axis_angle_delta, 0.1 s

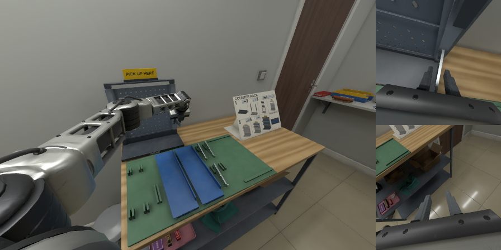R 392 -394 125, 67 32 -67, 42 -91 0, 35. L 635 496 152, 30 45 -84, 84 -55 0, 28. Base. Head 35 30. Camera 114 52 517, 71 50 -50, 57 -82 0

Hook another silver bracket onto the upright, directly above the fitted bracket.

left position: -0.3 -0.5 2.2
base: 0.0 0.0 0.0
head: -0.1 0.0
